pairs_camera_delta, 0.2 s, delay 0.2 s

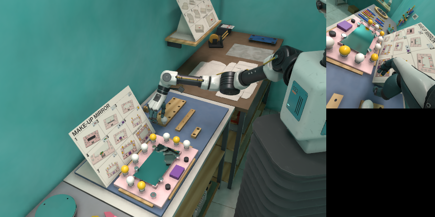R -23 53 1451, 4 81 59, -64 48 -61, 41, tips 15 19 124, 24 74 126, 6 75 126, -10 40 66, -22 39 59. Base. Camera 1024, -3 -80 -60

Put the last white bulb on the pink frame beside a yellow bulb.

position x=+26 y=-29 z=+52 rotation rx=+0.2 ry=+0.1 rz=+0.7 grip=+1 thumb thumb_x=+0 thumb_y=+0 thumb_z=+0 index index_x=+0 index_y=+0 index_z=+0 middle middle_x=+0 middle_y=+0 middle_z=+0 ring ring_x=+0 ring_y=+0 ring_z=-1 little little_x=+0 little_y=+0 little_z=+0 | base forward=+0 left=+0 turn_left=+0.0
